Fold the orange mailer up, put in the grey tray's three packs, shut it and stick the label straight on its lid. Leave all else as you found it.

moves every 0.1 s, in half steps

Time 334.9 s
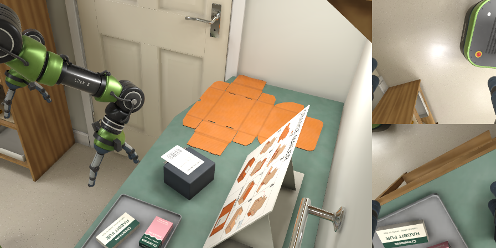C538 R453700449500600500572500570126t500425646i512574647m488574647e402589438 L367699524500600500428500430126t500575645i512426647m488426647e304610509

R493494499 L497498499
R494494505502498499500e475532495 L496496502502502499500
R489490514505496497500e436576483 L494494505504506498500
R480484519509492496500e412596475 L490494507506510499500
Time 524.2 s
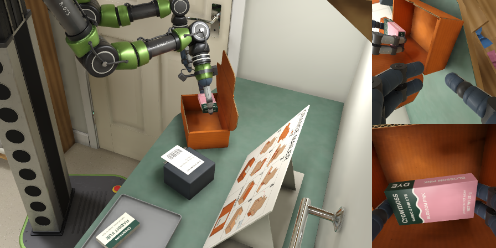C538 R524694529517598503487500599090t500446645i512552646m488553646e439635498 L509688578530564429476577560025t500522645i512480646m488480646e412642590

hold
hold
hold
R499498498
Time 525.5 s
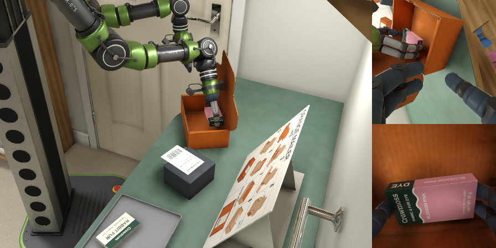C538 R531710528517599503487500599090t500446645i512552646m488553646e447631502 L509688578530564430475576560025t500522645i512480646m488480646e412642590

R497548499
R497536499
R497528499
R497518499
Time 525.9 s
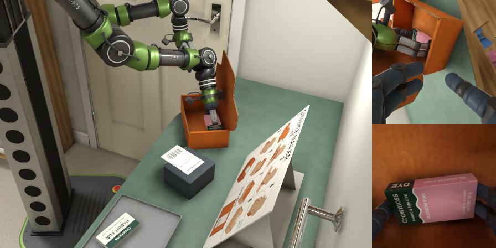C538 R530718528517599503487500599090t500446645i512552646m488553646e450629504 L509688578530564430476576560025t500522645i512480646m488480646e412642590

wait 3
Rt500509501i500492501m500493501
Rt500503500i500497500m500498500
Rt500499500i500501500m500501500
Rt500498500i500502500m500502500
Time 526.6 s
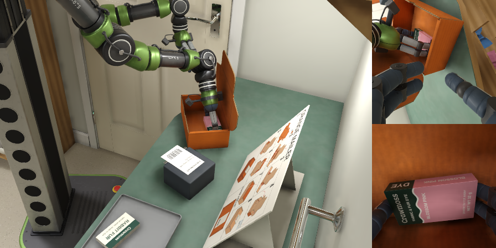C538 R530719528517598503487499599092t500444645i512553646m488554646e451628504 L509688578530564430476577560025t500522645i512480646m488480646e412642590

Rt500497500i500503500m500503500
Rt500496500i500504500m500504500
Rt500492500i500510500m500508500
Rt500494500i500508500
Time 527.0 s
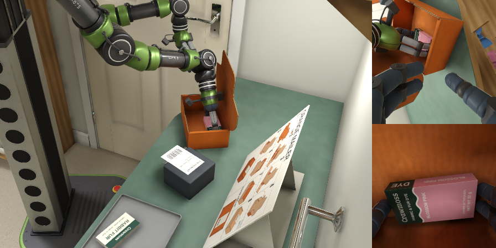C538 R530719528517598503487499599105t500438645i512560646m488560647e451628504 L509688578530564430476577560025t500522645i512480646m488480646e412642590

hold
Ri500501500
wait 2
R499496498
R499480498
R496460497
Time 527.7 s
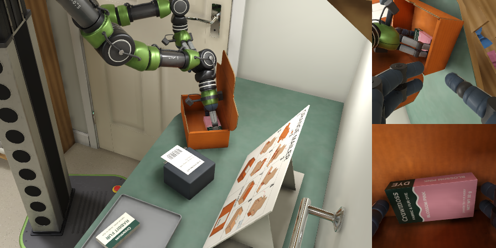C538 R530719528517598503487500599109t500436645i512563646m488562646e450629504 L509688578530564430476577560025t500522645i512480646m488480646e412642590

R490436498
R483418497
R476404496 L497498499
R472400489
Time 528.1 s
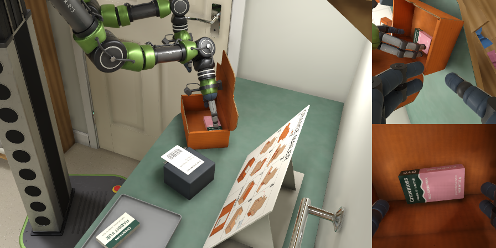C538 R529708528517598503487499599109t500436645i512563646m488562646e444633500 L509688578530564429476577560025t500522645i512480646m488480646e412642590

R472416456
R472438420501502502500
R470460390501506502500
R468470377501510502500
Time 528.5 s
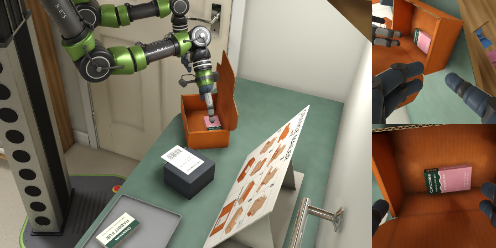C538 R524694517517599503488499599109t500436645i512563646m488563646e435637493 L509688578530564429476577559025t500522645i512480646m488480646e412642590

R464478373498512501500
R462484374498514501500
R458488376499514503500
R457492376499514503500
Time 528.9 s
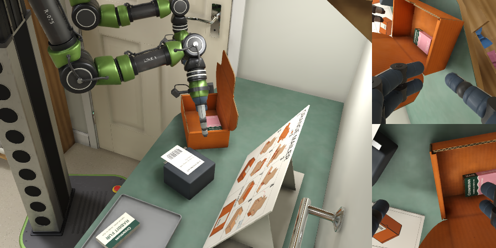C538 R518690495516599502496498600109t500436645i512563646m488563646e426640485 L509688578530564429476577560025t500522645i512480646m488480646e412642590

R457494376499512503500
R457496376498512501500
R456496379498512501500
R453498378498514501500
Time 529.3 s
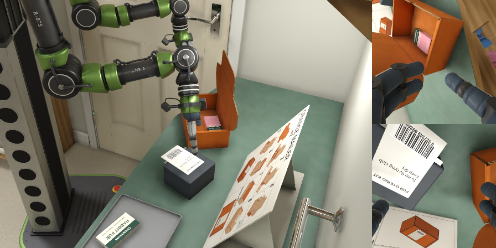C538 R511690473515599501503498600109t500436645i512563646m488563646e417642480 L509688578530564429476577560025t500522645i512480646m488480646e412642590

R453498378499514503500
R453500378499512503500
R454502380499512503500
R452504381498512501500
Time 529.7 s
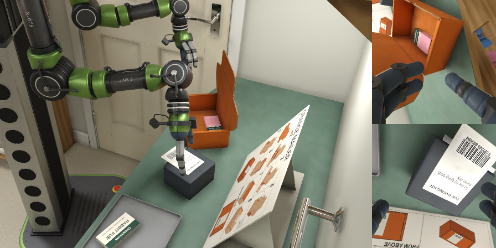C538 R503690452514599501511498599109t500436645i512563646m488563646e412642479 L509688578530564430476577560025t500522645i512480646m488480646e412642590

R451506379498514501500
R449510380498514501500
R449512380498514501500
R449514383496512502500
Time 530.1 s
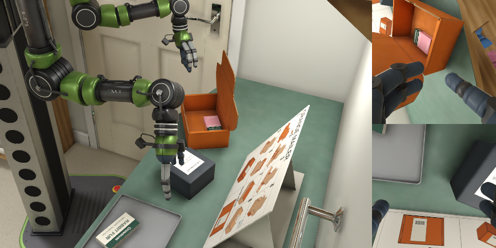C538 R495691431513599500519498598109t500436645i512563646m488563646e410642479 L509688578530564430476576560025t500522645i512480646m488480646e412642590

R449516383497512504500
R449520383497512504500
R447522384499512503500
R445526384498514501500
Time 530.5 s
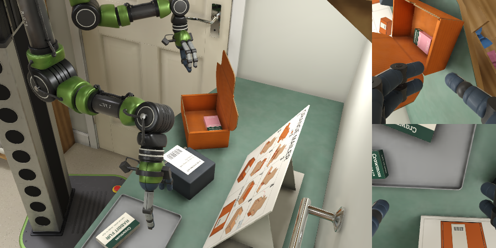C538 R486695410511599499526498597109t500436645i512563646m488563646e413642476 L509688578530564430476576560025t500522645i512480646m488480646e412642590

R445526384498514501500
R445526384498512501500
R445526384498510501500
R448526392
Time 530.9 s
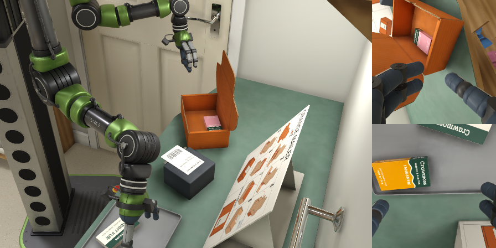C538 R477700390511599498533498595109t500436645i512563646m488563646e417641470 L509688578530564430476576560025t500522645i512480646m488480646e412642590

R463518425498504501500
R481508462
hold
hold
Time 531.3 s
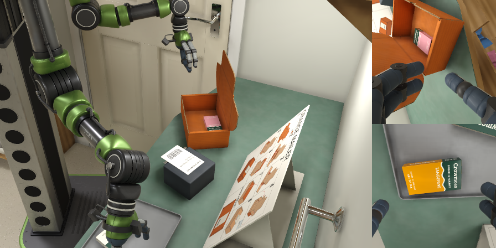C538 R472702380510599498534499594109t500436645i512563646m488563646e419640466 L509688577530565430476576560025t500522645i512480646m488480646e412642590

hold
hold
hold
hold
R499498503
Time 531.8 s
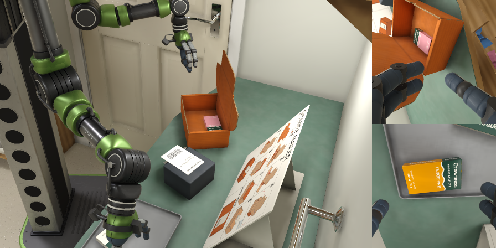C538 R473702380510599497534499594109t500436645i512563646m488563646e419640466 L509688577530564430476576560025t500522645i512480646m488480646e412642590

hold
hold
hold
R497524508500498500500
R497548513500496500500
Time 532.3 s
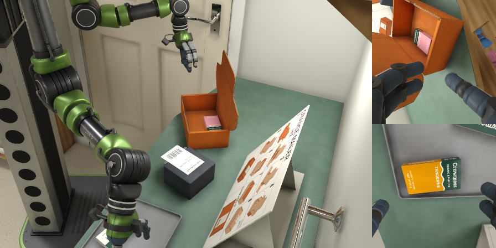C538 R473703381510599497534499594109t500436645i512563646m488563646e419640466 L509688577530564430476576560025t500522645i512480646m488480646e412642590

R496560515500494500500
R496554511
R496542506
R497536504
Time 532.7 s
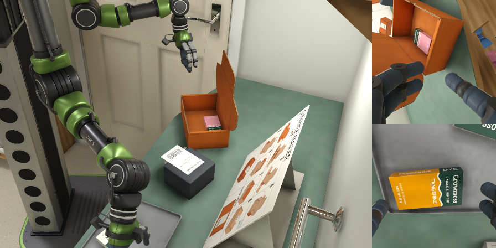C538 R472713383510599498532499595109t500436645i512563646m488563646e419641467 L509688577530564430476576560025t500522645i512480646m488480646e412642590

R499530503
R498528501
R498518501
hold
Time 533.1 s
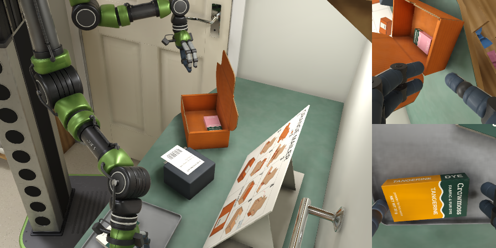C538 R472718383510599498532499595110t500436645i512563646m488563646e419640466 L509688577530564430476576560025t500522645i512480646m488480646e412642590

hold
hold
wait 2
R498500501t500505500i500494500m500495500
R498502501
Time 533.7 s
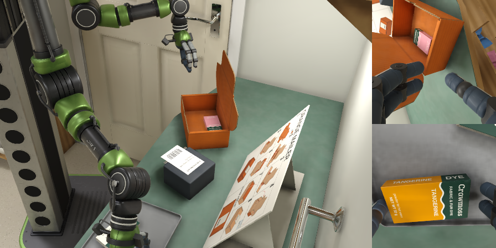C538 R472718383510599497532499595105t500438645i512560646m488561646e419640466 L509688577530564430476576560025t500522645i512480646m488480646e412642590

R498504501t500505500i500494500m500495500
R498504501t500505500i500494500m500495500
Rt500506500i500494500m500494500
Rt500506500i500494500m500494500
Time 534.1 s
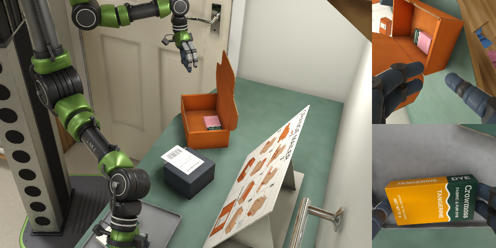C538 R472719383510599497532499595093t500444645i512554646m488554646e420640466 L509688577530564430476576560025t500522645i512480646m488480646e412642590

Rt500501500i500499500m500494500
R498496501t500502500i500498500m500499500
R498486501t500507501i500494501m500496501
R498474501t500512501i500491501m500493501
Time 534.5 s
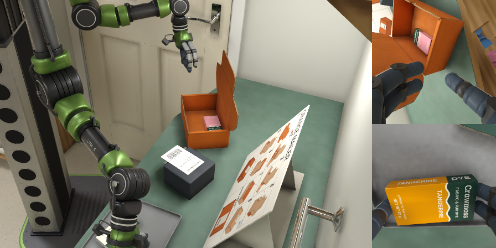C538 R472718383510599497532499595091t500445645i512553646m488553646e419640466 L509688577530564430476576560025t500522645i512480646m488480646e412642590

R498452501t500514501i500489501m500490501
R501434506
R514422533
R529422564
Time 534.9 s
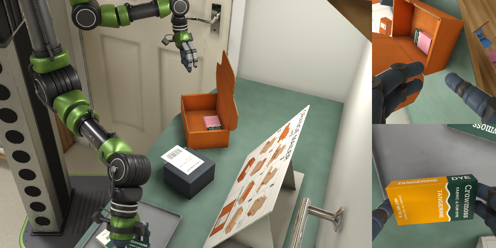C538 R474707386510599497532499595090t500446646i512552646m488552647e418641468 L509688577530565430476576560025t500522645i512480646m488480646e412642590

R540426590501496502500
R547430599500492500500
R551442607500490500500
R551452611502488499500
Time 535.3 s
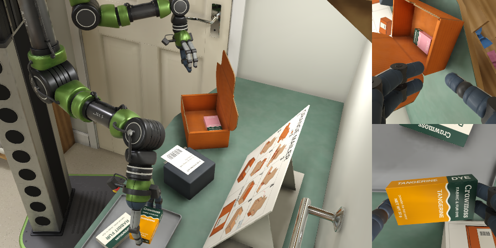C538 R481697400510599497528500596090t500446646i512552647m488552647e414642475 L509688578530564430475576560025t500522645i512480646m488480646e412642590

R552464615502486499500
R555472616502486499500
R556478617503488501500
R556482617503488501500
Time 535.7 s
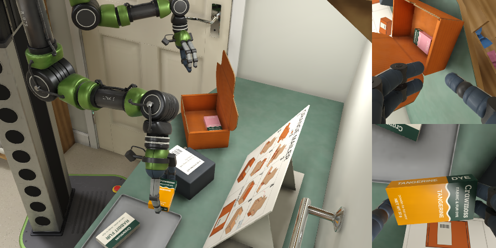C538 R491691423510599498520500598090t500446646i512552647m488552647e411642478 L509688578530564430476576560025t500522645i512480646m488480646e412642590

R556486617502488499500
R557488619502486499500
R555490620502486499500
R555490620502486499500
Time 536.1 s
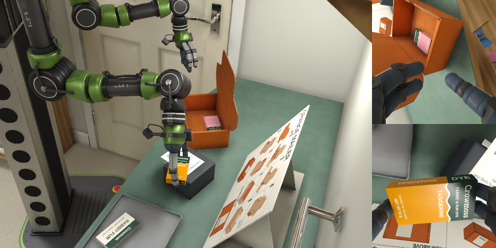C538 R501689443510599499512500599090t500446646i512552647m488552647e412642478 L509688578530564430475576560025t500522645i512480646m488480646e412642590

R555492620502488499500
R555492620502488499500
R555494620502488499500
R553494621503486501500
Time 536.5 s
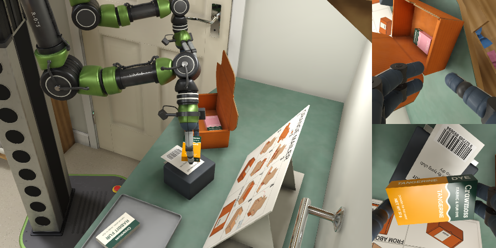C538 R510688464511599499505500600090t500446646i512552647m488552647e418641479 L509688578530564430475576560025t500522645i512480646m488480646e412642590

R550494623503486501500
R548494624502486499500
R542498624502488499500
R534500626502488499500
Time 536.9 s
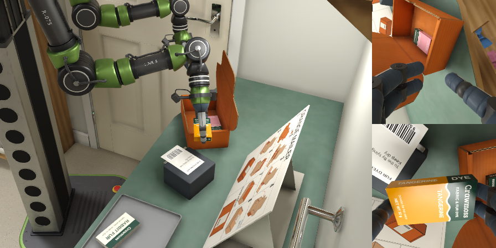C538 R518687486510599500497500600090t500446646i512552647m488552647e427640483 L509688578530564430475576560025t500522645i512480646m488480646e412642590

R518506627502488499500
R506512629502486499500
R494518628502488499500
R489522626501488502500
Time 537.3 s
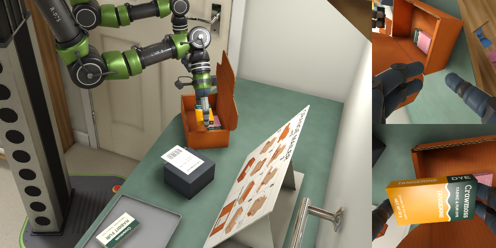C538 R520690509511599501490500599090t500446646i512552647m488552647e432638489 L509688578530564430475576560025t500522645i512480646m488480646e412642590

R484524626
R483526618
R485518583
R492508542502500499500
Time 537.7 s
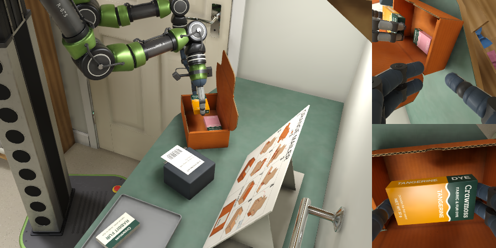C538 R517694527510599501488500599090t500446646i512552647m488552647e436636497 L509688578530564430475576560025t500522645i512480646m488480646e412642590

hold
hold
hold
hold
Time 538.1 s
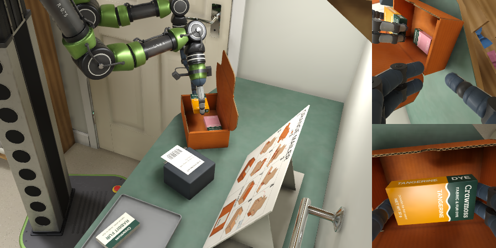C538 R517694527510599502488499599090t500446646i512552647m488552647e436636497 L509688578530564430476576560025t500522645i512480646m488480646e412642590

hold
hold
R498498496
hold
hold
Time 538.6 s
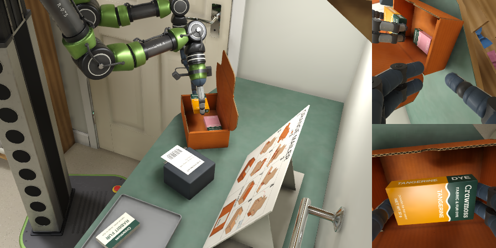C538 R517694527510599502487499599090t500446646i512552647m488552647e436636497 L509688578530564430476577560025t500522645i512480646m488480646e412642590

hold
R497500499
hold
R495512498
R490536494
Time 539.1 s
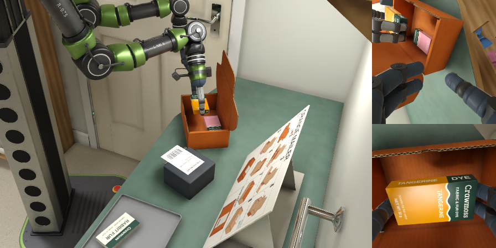C538 R517695527510599502487499599090t500446646i512552647m488552647e436636497 L509688578530564430476577560025t500522645i512480646m488480646e412642590

R488560493
R490572494
R494574496
R496574497
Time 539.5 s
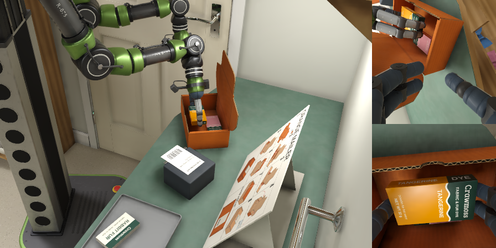C538 R516708526510599502487500599090t500446646i512552647m488552647e436636497 L509688578530564430476576560025t500522645i512480646m488480646e412642590

R497566499
R497550499
R497534499
R497528499
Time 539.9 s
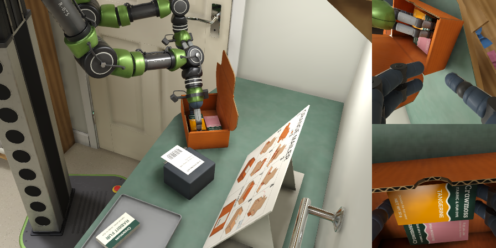C538 R515717526510599502487500599090t500446646i512552647m488552647e438635498 L509688578530564430475576560025t500522645i512480646m488480646e412642590

R497522499
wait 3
Rt500509500i500492500m500493500
Rt500503500i500497500m500498500
Rt500499500i500501500m500501500
Rt500498500i500502500m500502500
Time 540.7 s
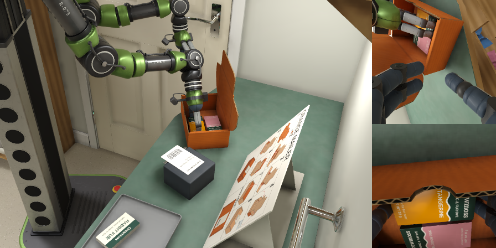C538 R515719526510599502487499599092t500445645i512553646m488553647e439635498 L509688578530564430476577560025t500522645i512480646m488480646e412642590

Rt500497500i500503500m500503500
Rt500496500i500504500m500504500
Rt500488500i500512500m500512500
Rt500487500i500513500m500513500
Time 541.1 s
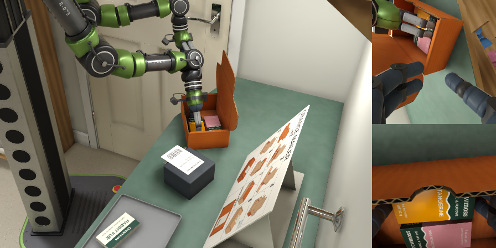C538 R515719526510599502487499599102t500439645i512559647m488559647e439635498 L509688578530564430476577560025t500522645i512480646m488480646e412642590

Ri500511500m500511500
hold
hold
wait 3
R497496499
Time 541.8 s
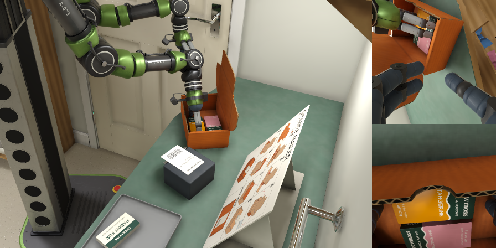C538 R515719526510599502487499599124t500429645i512570647m488570647e439635498 L509688578530564430476577560025t500522645i512480646m488480646e412642590

R499482498
R499464498
R499440498
R497422499
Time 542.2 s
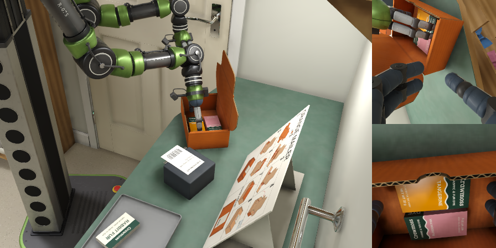C538 R515714526510599502487499599124t500429645i512570647m488570647e437636497 L509688578530564429476577560025t500522645i512480646m488480646e412642590

R497404499
R498400492
R500416460500502500500
R501436421500506500500
